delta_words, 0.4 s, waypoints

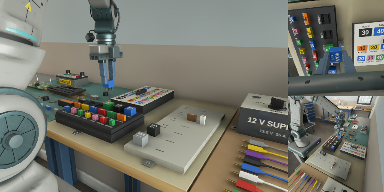R -125 143 674, 1 100 -1, 56 0 83, 27. Base. Camera 275, 0 29 96, 100 0 0

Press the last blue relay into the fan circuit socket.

R left 36 down 50 near 3 tipaway 0 close 27 B500500500
